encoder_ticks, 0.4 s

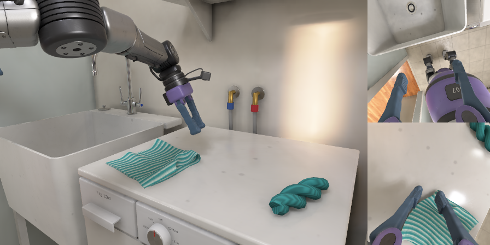R joints 97 33 -111 54 -101 79 97, 675 -425 92, 16 -41 -90, -95 -29 -3, 30. L joints 116 30 -91 112 -65 93 -97, 375 93 252, 0 0 -100, 0 -100 0, 100. Torso joints 220. Camera 107 -800 273, 78 58 -24, 59 -81 -2
3149,2419,781,2657,899,2951,3148,30,3366,2388,1018,3322,1314,3106,940,100,220

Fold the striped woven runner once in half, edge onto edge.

3205,2559,780,2807,887,2932,3008,30,3366,2388,1018,3322,1313,3106,940,100,220
